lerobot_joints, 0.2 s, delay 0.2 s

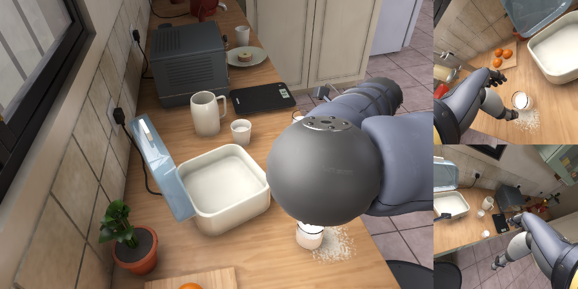R joints 137 25 -81 111 -76 99 -92, 373 -25 1390, 0 0 -100, 100 0 0, 96, tips 15 -12 123, 21 106 124, 4 106 125, -13 107 122, -28 104 102. L joints 105 50 -120 141 70 -106 161, 357 270 1048, 0 0 -100, -32 -95 0, 79, tips 15 0 125, 21 -94 126, 4 -94 125, -12 -95 122, -28 -95 107. Torso joints 798. Camera 230 655 1548, 52 -54 -66, -78 -61 -11
{"right_j1.pos": 137.4, "right_j2.pos": 24.7, "right_j3.pos": -81.2, "right_j4.pos": 111.2, "right_j5.pos": -76.2, "right_j6.pos": 98.6, "right_j7.pos": -91.8, "right_grip.pos": 100, "right_thumb_x.pos": 14.9, "right_thumb_y.pos": -12.0, "right_thumb_z.pos": 123.1, "right_index_x.pos": 21.1, "right_index_y.pos": 105.6, "right_index_z.pos": 124.2, "right_middle_x.pos": 3.9, "right_middle_y.pos": 106.3, "right_middle_z.pos": 125.3, "right_ring_x.pos": -12.6, "right_ring_y.pos": 106.7, "right_ring_z.pos": 121.6, "right_little_x.pos": -28.2, "right_little_y.pos": 104.3, "right_little_z.pos": 102.2, "left_j1.pos": 105.1, "left_j2.pos": 50.3, "left_j3.pos": -120.1, "left_j4.pos": 141.3, "left_j5.pos": 69.8, "left_j6.pos": -106.3, "left_j7.pos": 161.2, "left_grip.pos": 82, "left_thumb_x.pos": 15.1, "left_thumb_y.pos": -0.2, "left_thumb_z.pos": 124.6, "left_index_x.pos": 21.0, "left_index_y.pos": -94.2, "left_index_z.pos": 125.7, "left_middle_x.pos": 4.1, "left_middle_y.pos": -94.3, "left_middle_z.pos": 125.3, "left_ring_x.pos": -12.4, "left_ring_y.pos": -94.7, "left_ring_z.pos": 121.6, "left_little_x.pos": -27.6, "left_little_y.pos": -95.2, "left_little_z.pos": 107.0, "t1.pos": 797.7}

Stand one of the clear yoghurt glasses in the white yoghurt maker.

{"right_j1.pos": 137.4, "right_j2.pos": 24.8, "right_j3.pos": -81.2, "right_j4.pos": 111.2, "right_j5.pos": -76.3, "right_j6.pos": 98.6, "right_j7.pos": -91.8, "right_grip.pos": 100, "right_thumb_x.pos": 14.9, "right_thumb_y.pos": -12.0, "right_thumb_z.pos": 123.1, "right_index_x.pos": 21.1, "right_index_y.pos": 105.6, "right_index_z.pos": 124.3, "right_middle_x.pos": 3.9, "right_middle_y.pos": 106.3, "right_middle_z.pos": 125.3, "right_ring_x.pos": -12.6, "right_ring_y.pos": 106.7, "right_ring_z.pos": 121.6, "right_little_x.pos": -28.2, "right_little_y.pos": 104.3, "right_little_z.pos": 102.2, "left_j1.pos": 103.6, "left_j2.pos": 49.9, "left_j3.pos": -120.7, "left_j4.pos": 140.9, "left_j5.pos": 68.3, "left_j6.pos": -105.8, "left_j7.pos": 161.8, "left_grip.pos": 71, "left_thumb_x.pos": 15.1, "left_thumb_y.pos": -6.7, "left_thumb_z.pos": 125.1, "left_index_x.pos": 21.0, "left_index_y.pos": -90.6, "left_index_z.pos": 126.2, "left_middle_x.pos": 4.1, "left_middle_y.pos": -91.3, "left_middle_z.pos": 125.3, "left_ring_x.pos": -12.4, "left_ring_y.pos": -92.7, "left_ring_z.pos": 121.6, "left_little_x.pos": -27.6, "left_little_y.pos": -94.7, "left_little_z.pos": 107.5, "t1.pos": 797.7}
